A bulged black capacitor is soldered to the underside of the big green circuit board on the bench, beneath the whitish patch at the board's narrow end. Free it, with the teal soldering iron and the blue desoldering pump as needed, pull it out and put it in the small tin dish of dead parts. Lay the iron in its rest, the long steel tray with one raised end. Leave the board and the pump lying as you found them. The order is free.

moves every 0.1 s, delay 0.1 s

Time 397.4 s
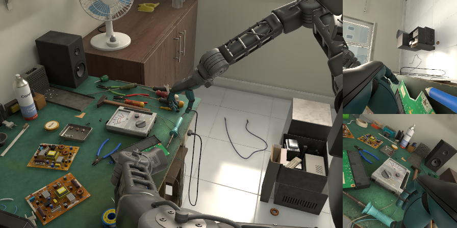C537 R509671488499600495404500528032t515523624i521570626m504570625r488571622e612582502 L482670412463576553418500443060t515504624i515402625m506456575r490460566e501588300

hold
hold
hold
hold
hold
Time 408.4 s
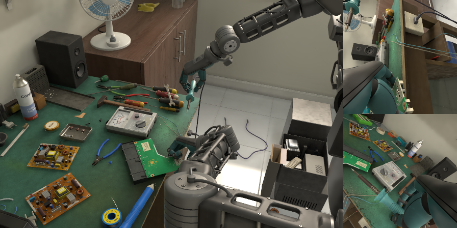C537 R521657499500600506400500502010t517537622i520563625m504562625r487560621e626570498 L503689434440577477536500407035t515488624i515420625m506456573r490460565e509619342

L497500500
L496500501e500506497
L496500501
hold
hold
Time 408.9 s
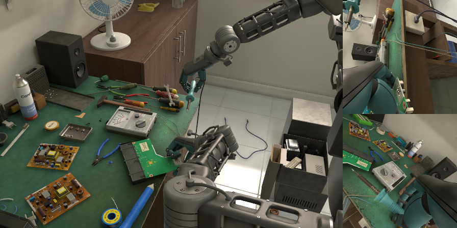C537 R521657499500600506400500502010t517537622i520563625m504562625r487560621e626570498 L501689434440577477536500407035t515488624i515420625m506456573r490460565e509621342

hold
hold
hold
hold
L500501501
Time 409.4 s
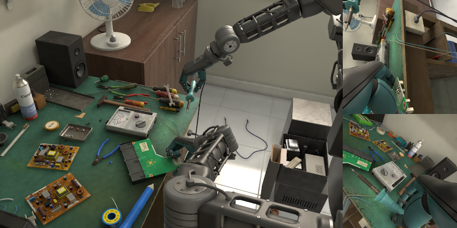C537 R521657499500600506400500502010t517537622i520563625m504562625r487560621e626570498 L501689434440577477536500407035t515488624i515420625m506456573r490460565e509621342

hold
hold
L500500500
Lt499499500
Lt500499500
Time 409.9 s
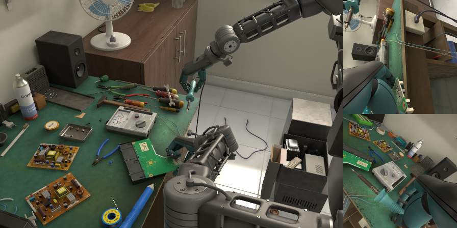C537 R521657499500600506400500502010t517537622i520563625m504562625r487560621e626570498 L501689434440577477536500407035t515488624i515421625m506456573r490460565e509621342

Lt500501500i500499500
Lt500504500i500497500
Lt500506500i500494500
Lt500516500i500481500
Lt500515500i501477499r500500501
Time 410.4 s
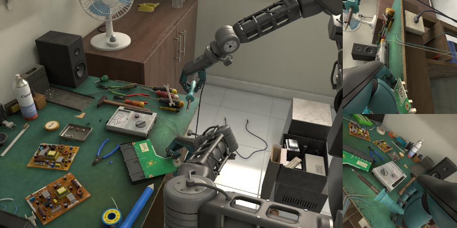C537 R521657499500600506400500502010t517537622i520563625m504562625r487560621e626570498 L501689434440577477536500407047t515496625i514412626m506456573r490460565e509621342

Lt500510500m500500501
Li501498500
Li500504501
Li500504501
hold
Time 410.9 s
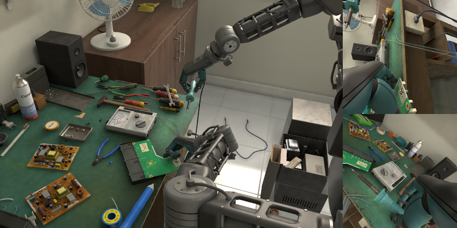C537 R521657499500600506400500502010t517537622i520563625m504562625r487560621e626570498 L501689434440577477536500407062t515506625i515402626m506456574r490460566e509621342

hold
hold
Li500496498
Li500496498
Li500495498
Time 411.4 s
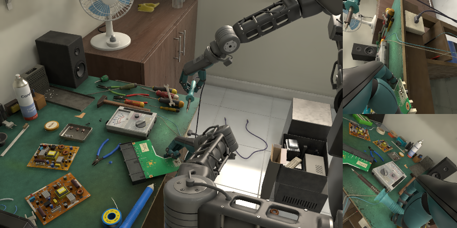C537 R521657499500600506400500502010t517537622i520563625m504562625r487560621e626570498 L501689434440577477536500407062t515506625i515404626m506456574r490460566e509621342

Li500495497
Li500494497
Li500498499
Li500500501
Li500502501
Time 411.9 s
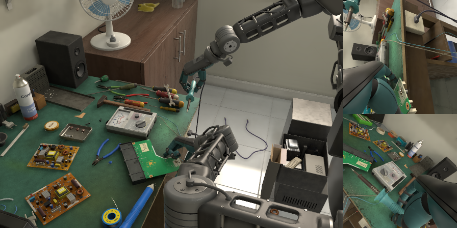C537 R521657499500600506400500502010t517537622i520563625m504562625r487560621e626570498 L501689434440577477536500407064t515506625i515398625m506456574r490460566e509621342

hold
hold
L500489500e498502495
L502477501e498503495
L511470504e500503499
